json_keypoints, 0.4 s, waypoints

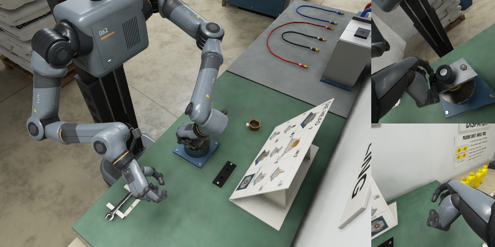R 571 -282 184, 51 50 -70, 71 -70 1, 9, tips 17 28 108, 26 64 109, 6 44 75, -13 40 66. L 479 -43 92, 2 2 -100, 99 17 2, 11, tips 17 -28 108, 26 -66 110, 6 -44 75, -13 -40 67. Base. Camera 871 -519 918, -43 50 -76, 78 63 -3
{"right": {"points": [509.9, -342.4, 267.8, 560.2, -272.0, 183.4, 580.9, -292.5, 183.6], "thumb": [17.2, 28.2, 107.6], "index": [25.5, 64.1, 108.6], "middle": [5.6, 43.6, 74.7], "ring": [-13.1, 40.0, 66.3]}, "left": {"points": [476.7, -45.0, 212.1, 493.9, -40.2, 92.5, 463.7, -45.3, 91.8], "thumb": [17.3, -27.6, 107.7], "index": [25.6, -65.8, 110.1], "middle": [5.6, -43.7, 74.8], "ring": [-13.1, -40.3, 66.9]}, "base": [0.0, 0.0, 0.000]}

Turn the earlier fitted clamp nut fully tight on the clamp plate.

{"right": {"points": [510.0, -342.3, 267.7, 560.4, -272.1, 183.2, 580.8, -292.3, 183.5], "thumb": [17.3, 28.4, 107.5], "index": [25.2, 64.2, 108.5], "middle": [5.6, 44.2, 74.3], "ring": [-13.1, 40.0, 66.4]}, "left": {"points": [477.6, -44.8, 211.1, 493.3, -39.1, 91.3, 464.6, -47.4, 90.9], "thumb": [17.2, -27.9, 107.2], "index": [25.6, -63.9, 109.1], "middle": [5.6, -43.7, 75.0], "ring": [-13.2, -39.8, 66.6]}, "base": [0.0, 0.0, -0.001]}
